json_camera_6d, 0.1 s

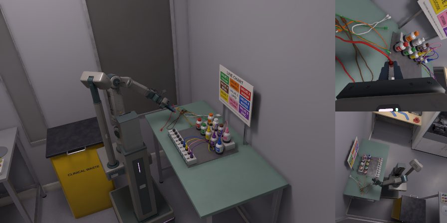R 46 -10 2162, 80 58 18, 39 -26 -89, 12. Base. Camera 1295, -9 -85 -53
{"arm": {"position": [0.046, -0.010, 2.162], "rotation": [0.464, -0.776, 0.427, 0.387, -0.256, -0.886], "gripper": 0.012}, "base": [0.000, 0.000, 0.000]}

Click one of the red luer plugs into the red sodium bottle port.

{"arm": {"position": [0.065, -0.015, 2.161], "rotation": [0.389, -0.857, 0.339, 0.292, -0.234, -0.927], "gripper": 0.000}, "base": [0.000, 0.000, 0.000]}
